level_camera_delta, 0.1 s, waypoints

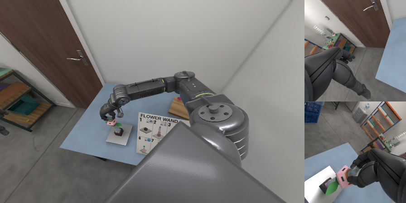R -235 503 280, -4 100 0, -100 -4 -8, 19, tips 12 24 104, 20 54 105, 4 56 105, -9 36 47, -18 35 43. L -506 316 160, 0 100 0, 70 0 -71, 81, tips 13 10 103, 18 -89 104, 3 -90 105, -11 -90 102, -24 -88 86. Base. Head -44 51. Camera 741, 0 78 62, 100 0 0

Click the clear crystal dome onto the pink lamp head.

R500497500499500499486t504532486i498486495m500484493r500500500l500500500 L500500500500500500500 B500500500 E501500
